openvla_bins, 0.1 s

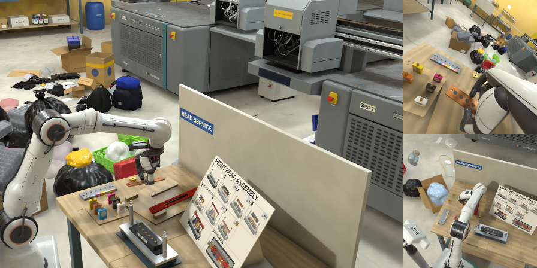R -230 200 1993, 1 96 29, -45 -26 86, 18, tips 24 39 155, 25 93 157, 9 63 93, -14 60 82, -31 58 75. Base. Camera 1055, 3 -92 -39

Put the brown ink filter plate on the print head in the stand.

130 127 116 129 141 134 5 128 128 128 128 128 128 128 128 128 128 128 128 128 128 128 128 128 128
